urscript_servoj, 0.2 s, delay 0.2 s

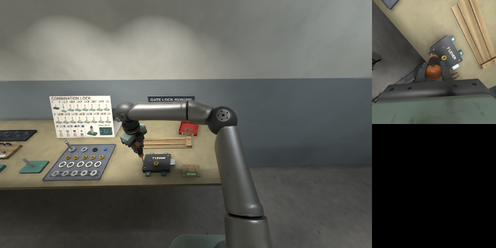R joints 1 62 82 87 -62 84 -157, 458 390 211, 1 1 -100, 87 -49 0, 31. Torso joints 530. Camera 17 151 750, 76 1 -65, 1 -100 0
servoj([0.0094, 1.0869, 1.4310, 1.5193, -1.0884, 1.4575, -2.7450])
rq_move(183)
set_torso([0.530])

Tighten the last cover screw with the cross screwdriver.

servoj([0.0106, 1.1124, 1.4367, 1.5272, -1.1115, 1.4550, -2.9098])
rq_move(203)
